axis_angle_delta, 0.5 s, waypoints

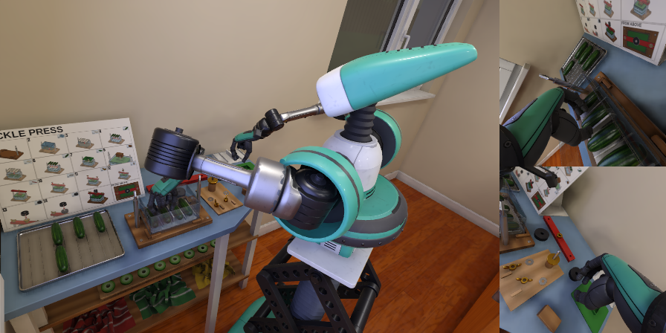R 448 -138 153, 0 0 -100, 98 18 0, 18, tips 15 30 125, 24 63 125, 6 63 126, -10 40 66, -21 39 60. L 483 211 69, -23 7 -97, -36 -93 1, 29, tips 15 -25 124, 24 -69 125, 7 -70 125, -10 -41 61, -22 -40 55. Base. Camera -96 680 718, 44 -73 -52, -80 -59 15

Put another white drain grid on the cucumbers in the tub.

right position: 0.0 0.0 0.0; gripper: 1.8; thumb: 0.0 -0.1 0.0; middle: 0.0 0.1 0.0; ring: 0.0 0.0 0.0; little: 0.0 0.0 0.0
left position: 0.0 0.0 2.3; thumb: 0.0 0.1 0.0; index: 0.0 0.0 0.0; middle: 0.0 0.1 0.0; ring: 0.0 0.0 0.4; little: 0.1 0.1 0.4
base: 0.0 0.0 0.0
